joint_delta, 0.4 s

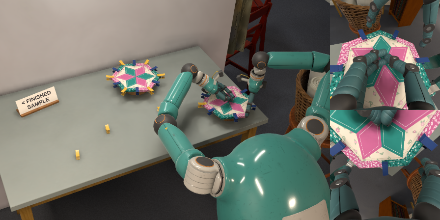R joints 137 87 -94 119 108 -85 105, 456 -241 884, 1 0 -100, 70 -72 1, 126, tips 0 -85 139, 12 84 141, -12 84 140. L joints 107 22 -47 58 114 -80 33, 521 -175 886, -40 -72 -56, -90 42 11, 0, tips 0 6 144, 12 -4 146, -12 -2 143. Torso joints 323. Base. Camera -693 833 2182, 65 -36 -67, -45 -89 5

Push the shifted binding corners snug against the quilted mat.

R480495494504482521503500t500500500i500501500m500499501 L493497493496493497496500t500498499i500501500m500496502 B500500500
